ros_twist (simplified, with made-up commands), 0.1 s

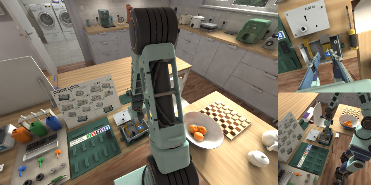R 375 -37 91, -1 0 -100, 12 -99 0, 40. Base. Camera -4 103 771, 67 -27 -69, -37 -93 0

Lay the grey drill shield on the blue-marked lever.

twist: {linear: {x: 0.050, y: 0.204, z: 0.005}, angular: {x: 0.00, y: 0.00, z: 0.00}}
gripper: {position: 0.040}
cmd_vel: {linear: {x: 0.000, y: 0.000}, angular: {z: 0.00}}
